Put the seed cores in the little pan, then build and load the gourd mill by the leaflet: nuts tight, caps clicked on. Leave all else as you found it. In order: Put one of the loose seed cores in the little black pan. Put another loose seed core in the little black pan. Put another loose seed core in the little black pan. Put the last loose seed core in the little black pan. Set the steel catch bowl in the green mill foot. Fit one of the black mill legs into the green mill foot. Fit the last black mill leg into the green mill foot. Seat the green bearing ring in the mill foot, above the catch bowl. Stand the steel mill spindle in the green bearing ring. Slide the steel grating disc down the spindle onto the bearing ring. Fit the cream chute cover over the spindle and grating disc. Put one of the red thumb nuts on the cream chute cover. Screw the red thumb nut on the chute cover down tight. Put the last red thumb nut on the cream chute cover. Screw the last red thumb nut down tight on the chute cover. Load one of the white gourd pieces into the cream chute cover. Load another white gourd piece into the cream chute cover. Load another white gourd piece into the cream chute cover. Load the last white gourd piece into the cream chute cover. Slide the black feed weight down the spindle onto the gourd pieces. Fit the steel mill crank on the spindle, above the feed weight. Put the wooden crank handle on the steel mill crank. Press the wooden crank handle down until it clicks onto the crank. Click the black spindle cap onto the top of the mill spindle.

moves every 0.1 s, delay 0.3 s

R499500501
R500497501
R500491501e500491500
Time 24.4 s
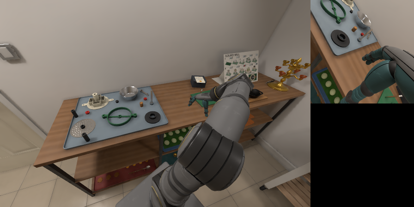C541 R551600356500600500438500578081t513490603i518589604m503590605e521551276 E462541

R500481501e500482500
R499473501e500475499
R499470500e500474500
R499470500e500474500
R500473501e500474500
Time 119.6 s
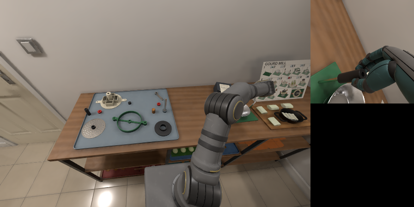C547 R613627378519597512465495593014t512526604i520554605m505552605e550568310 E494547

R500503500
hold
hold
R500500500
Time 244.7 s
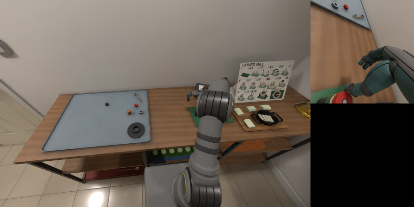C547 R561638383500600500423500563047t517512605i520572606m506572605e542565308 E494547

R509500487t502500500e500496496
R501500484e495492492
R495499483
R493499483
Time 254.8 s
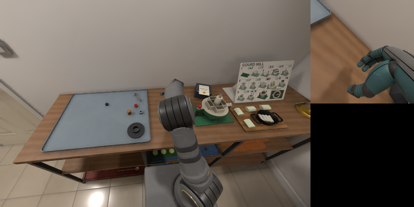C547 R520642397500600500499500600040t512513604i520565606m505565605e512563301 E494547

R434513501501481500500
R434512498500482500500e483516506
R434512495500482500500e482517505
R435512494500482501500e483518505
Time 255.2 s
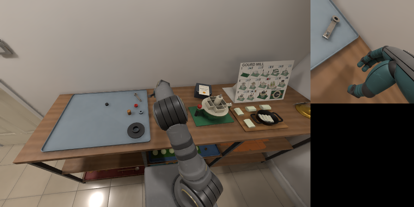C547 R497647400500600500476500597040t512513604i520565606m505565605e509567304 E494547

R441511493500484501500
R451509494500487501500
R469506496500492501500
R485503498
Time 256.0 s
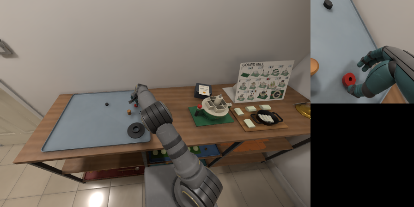C547 R461654397500600500445500584040t512513604i520565606m505565605e499578307 E494547

hold
R502498500
hold
hold
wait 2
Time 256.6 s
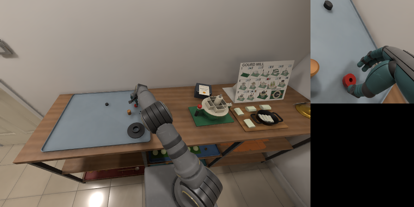C547 R461654397500600500445500584040t512513604i520565606m505565605e500578308 E494547

R502506500501499500500
R502513500
R502518500
R501517500t500503500i500497500m500497500
R501512500t500505500i500494500m500495500
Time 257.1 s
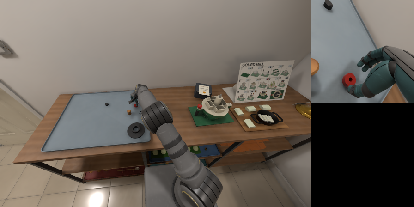C547 R461655397500600500445500583040t512513604i520565606m505565605e500577308 E494547

R501507500500500500500
Rt500505500i500494500m500495500
Rt500504500i500494500m500495500
Rt500504500i500494500m500495500
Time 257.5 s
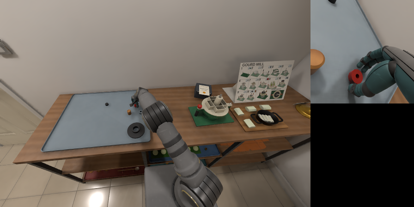C547 R461661397500600500445500583034t512516604i520562606m505562605e500579309 E494547

Rt500504500i500494500m500495500
Rt500499500i500498500m500495500
Rm500495500
Rt501502500i500497499m501500500
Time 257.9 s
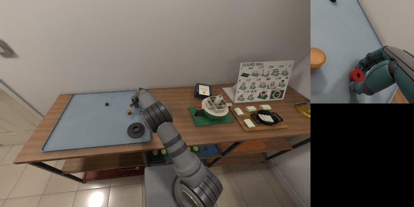C547 R461661397500600500444500583024t512519605i520556606m505556605e500580310 E494547

Rt501509499i499495499m500499499
Rt501514497i499493498m500498498
R501498500m500497498
R503488500i499492498m500496498
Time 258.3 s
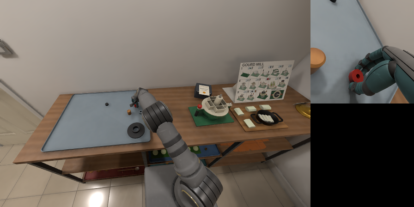C547 R461661397500600500444500583023t512518605i520554606m505554606e500580310 E494547

R507477499500501500500
R523472496500505500500t501510498m500496499
R540475494500509500500
R548482492500511500500
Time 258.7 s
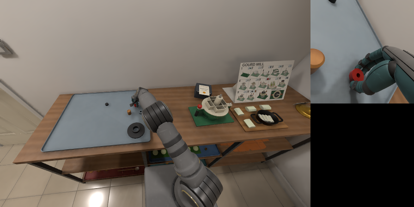C547 R462659397500600500444500583020t512521604i521554606m505554605e500579309 E494547

R544488493500510500500t502512497
R528494495500507500500t502514496i498491497m499495498
Rt502515496
Rt501511498i499492498m500496499
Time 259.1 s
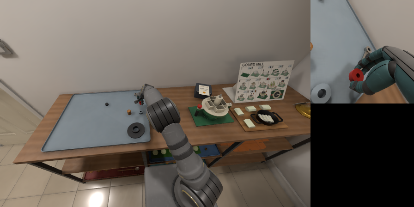C547 R474651395500600501453499588020t512520604i521553606m506553605e504571305 E494547

Ri499492498m500497499
hold
R501499500 B500499500
B500492500
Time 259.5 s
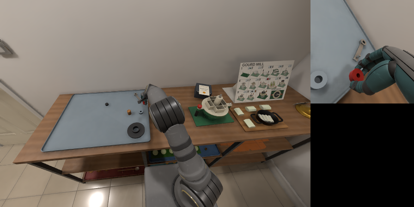C547 R479650394500600501457499590020t512521604i521554606m505553605e507568303 E494547

B500479500
B500464500
B500451500
B500443500
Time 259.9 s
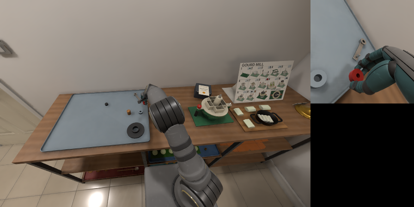C547 R479650394500600501457499590020t512521605i521553606m505553605e507567303 E494547

B499439499
B499440499
B500446500
B500456500
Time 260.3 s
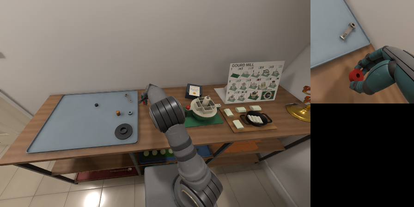C547 R479650394500600501457499590020t512521605i521553606m505553605e504567302 E494547

B500468500
B500483500
Rt503511497
hold
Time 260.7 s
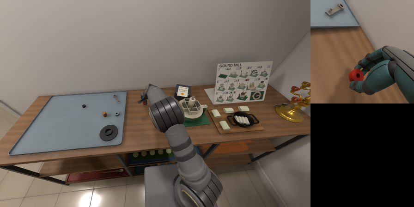C547 R479650394500600501457499590020t512521605i521553606m505553605e504568302 E494547

hold
hold
hold
hold
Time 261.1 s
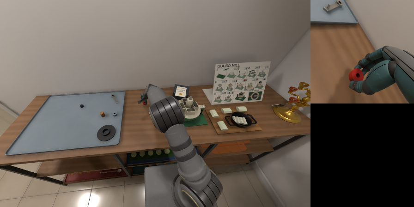C547 R479650394500600501457499590020t513521604i521554606m505553605e507568303 E494547

R511490503500502500500
R522479506500505500500
R535466509500508501500
R542459511500510501500t500511498
R546456512500511501500
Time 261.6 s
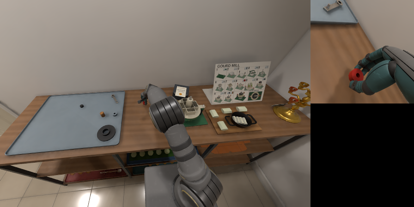C547 R480650394500600501457499590020t513521604i521554606m505553605e507567303 E494547

R548457512500511500500
R551459511500511500500
R555464509500512501500
R559473506500514501500
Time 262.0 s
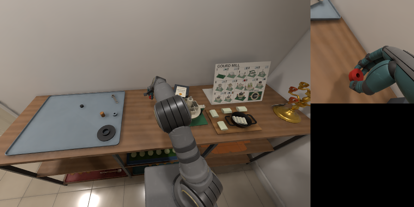C547 R492637397499600501467499595020t513521605i521554606m505553605e511563300 E494547

R562483502500514501500
R564492496500515501500e511495497
R566496492500515501500
R564498488500515501500
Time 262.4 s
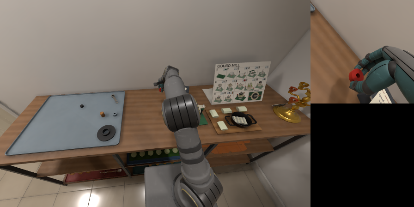C547 R511624401498600501481498598020t512521605i521553606m505553605e516560299 E494547

R564499485500515500500
R563500481500514500500
R562501477500514500500
R561501474500513501500
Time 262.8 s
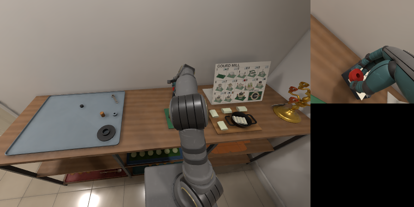C547 R533622399497600502499498600020t512521605i521553606m505553605e520558297 E494547

R560504472500513501500
R556511470500512501500
R552519470500512500500
R543524472500510500500
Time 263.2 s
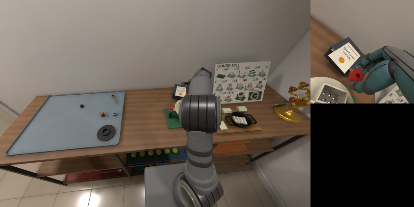C547 R554622391497600503516498599020t512521605i521553606m505553605e526555294 E494547

R534525476500508500500
R520518485
R509509493
hold
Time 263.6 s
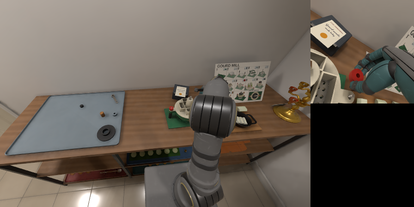C547 R572628381496600504530498596020t512521605i521553606m505553605e531554292 E494547

hold
hold
Rt502511497i498491497m500498499
hold
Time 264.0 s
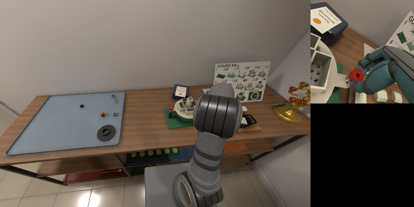C547 R578632377496600504533498594020t512521605i521553606m505553605e533554291 E494547

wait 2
R499501500500500501500
R499503500
R499505500
R500507500500500501500
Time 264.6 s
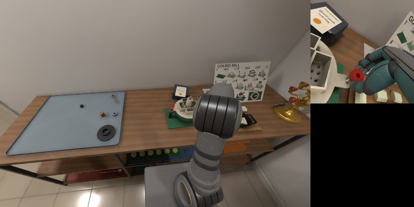C547 R578632377496600504533498594020t512520604i520553606m505553605e533554291 E494547

R501511500
R501513500
R501512499
Rt502513497m500498500
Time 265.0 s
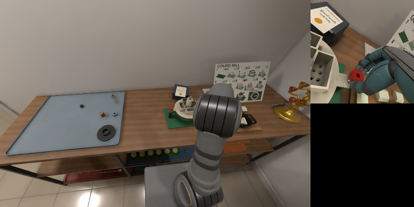C547 R577634377495600504533498594020t512520604i520553606m505553605e533554292 E494547

hold
Rt502514497i498490497m500496499
Rt502514497i498489497
Rt502511498i498491498m500497499
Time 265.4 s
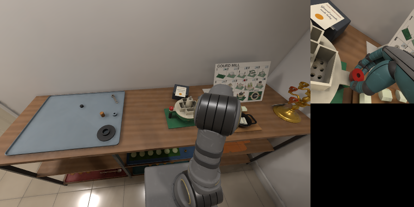C547 R577637377495600504533498594020t512521604i520553606m505553605e534554293 E494547

R499500501t501504499i500497499m500499499
Rt500499500i500501500m500501500
Rt500498500m500502500
R499500501499499500500t500498500i500502500m500502500
R500500501499494499500t500498500i500502500m500503500
R500499501499487499500t501495500i500507499m500507500
R500499500500483499500t501490500i500513499m500512500e507501504
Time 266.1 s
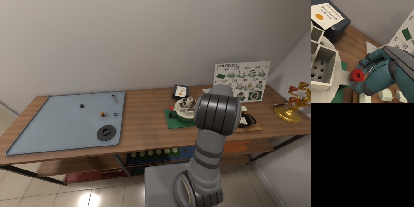C547 R577637377495600504533498594023t512519604i520555606m505555605e534554293 E494547

R500500500500481499500t501488500i500515499m500514500
R500500501500480499500t500492500i500510500
R500500502499480499500
R500500503499480499500
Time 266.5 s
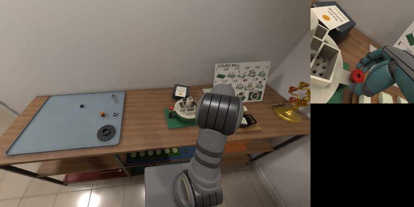C547 R577637377496600502522499598034t512515604i520562605m505562605e535555294 E494547

R499500503500481498500
R499500504500481498500
R498500504500481498500
R499501504500481499500
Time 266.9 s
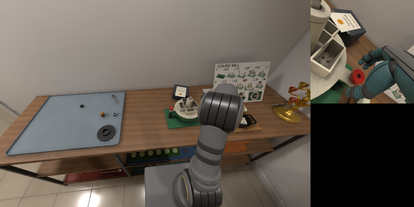C547 R577637378497600500498499600052t512507604i520572605m505572605e538556297 E494547

R498502503500481499500
R499501501500487499500
hold
R500500500500498500500
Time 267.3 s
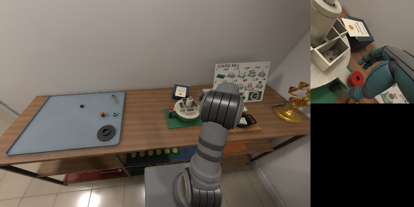C547 R577637379499600500475500597053t512506604i520572605m505572605e540558300 E494547

hold
hold
R490499505
R481499510
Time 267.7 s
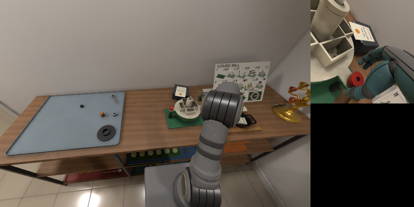C547 R576637379500600500464500593053t512506604i520572605m505572605e542559301 E494547

R478499517
R484500522
R497500524t501505500
R508500523t499508500
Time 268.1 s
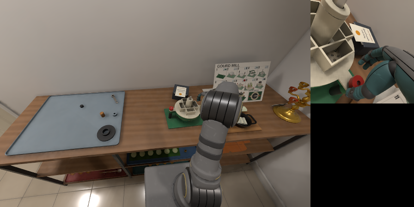C547 R574637380500600500464500593054t512505604i520572605m505572605e541559301 E494547

R519500515t497508500
R525500504500500500500t494505500
R523501492t493501500
R516501482t494498500
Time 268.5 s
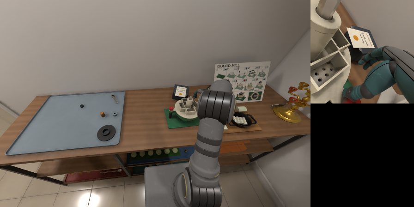C547 R571637388500600500464500593054t518505604i520572605m505572605e541562305 E494547

R504501477t496495500
R493500477t499493501
R483500486t502492501
R477500496t505493501
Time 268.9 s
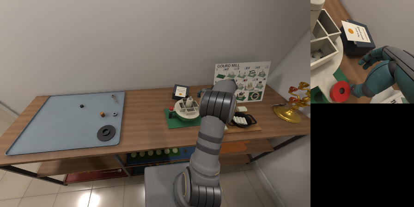C547 R577638387500600500464500593045t511514604i520572605m505572605e543564307 E494547

R477500509t508497500
R483500518t510502501
R495500524t509507501
R507500523t503510500
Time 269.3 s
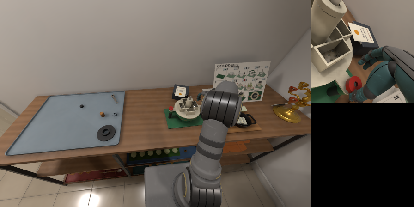C547 R574638381500600500464500593056t504503604i520572605m505572605e541560302 E494547

R519500515t499511500e505514516
R524500504t495509500
R523501492t494504500
R517501482t492499500
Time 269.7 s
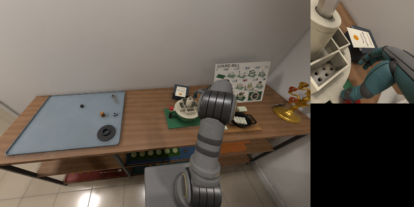C547 R571638388500600499464501593057t520502604i520572605m505572605e541562305 E494547

R505501477t493495500
R493501477t496490501
R482500485t500488501
R476500495t505489501
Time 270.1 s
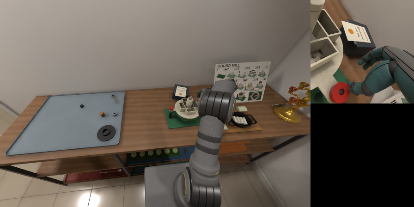C547 R577637387500600500464500593041t514518604i520572605m505572605e543564307 E494547

R477500508t509494500
R483500518t511501501
R495500523t509506501
R507501523t504508500
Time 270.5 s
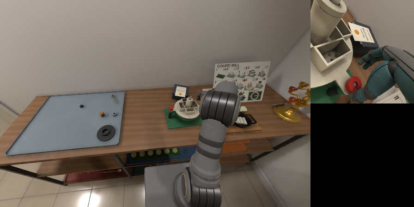C547 R574638381500600500464500593057t504502604i520572605m505572605e541560302 E494547

R518501515t500510500
R524500505t496509500
R524500492t494505500
R518501482t492500500
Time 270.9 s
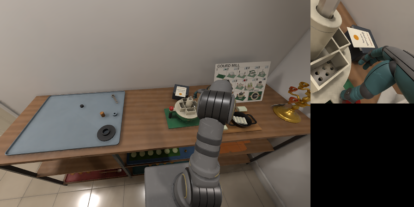C547 R571638387500600499464500593058t520501604i520572605m505572605e541562306 E494547

R506501475t491494500
R496502474t494488501
R492501481t499486501
R493500489t504488501
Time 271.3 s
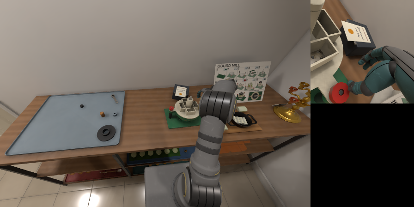C547 R577637387500600500464500593040t516519603i520572605m505572605e543564307 E494547

Rt506492500
Rt504498500
Rt502502500
R499500501t501504501
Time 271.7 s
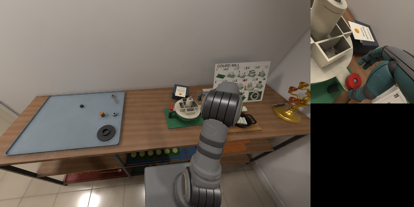C547 R576638380500600500464500593053t509506604i520572605m505572605e542560302 E494547

R491500503
R483500507
R480500514
R484500520t502504500
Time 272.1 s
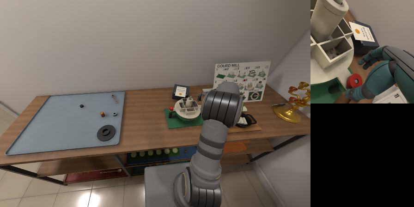C547 R576638380500600500464500593053t512506604i520572605m505572605e542560302 E494547

R496500524t502507500
R509500523t499509500
R519500514t497508499
R524500504
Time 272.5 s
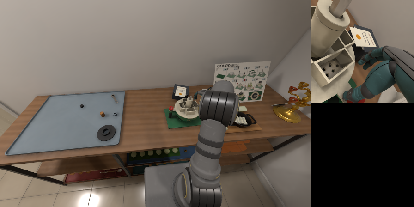C547 R570638385500600499464500593057t515502605i520572605m505572605e540560303 E494547

R521500491t496501499
R515500482t497498500e502496495
R503500478t499496501
R492500478t501493501
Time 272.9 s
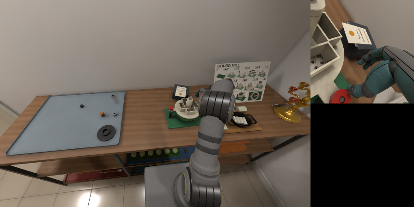C547 R575638389500600499464501593047t513512604i520572605m505572605e543564307 E494547

R482500486t503492501
R476500496t506494501
R477500509t508498501
R483500518t509503501
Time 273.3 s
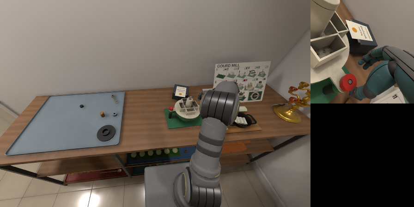C547 R577638382500600500464500593050t506509604i520572605m505572605e542562304 E494547

R496500523t507507501
R507500523t502510500
R516500516t499510500
R520500508t495508500
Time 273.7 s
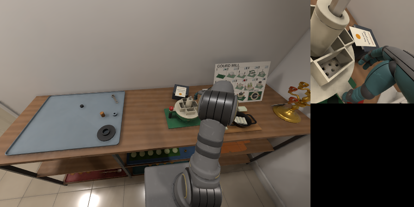C547 R570638385500600500464500593060t516499604i520572605m505572605e540560303 E494547

R522500502t494503500
R520500498t494500500
R516500492t496498500
R511500486t499496500
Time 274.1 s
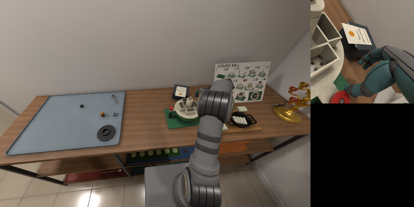C547 R575638389500600499464500593048t517511605i520572605m505572605e542564308 E494547

R501499485
R493499487
R486499489t500499500
R484500490
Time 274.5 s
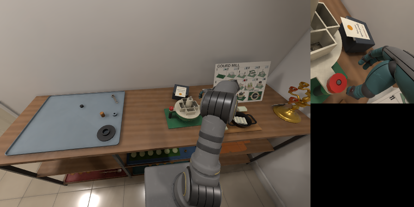C547 R580638386500600500464500593050t513509605i520572605m505572605e545565308 E494547

R482500492
R480500495t505500500
R478500497t508503501
R478500499t510506501
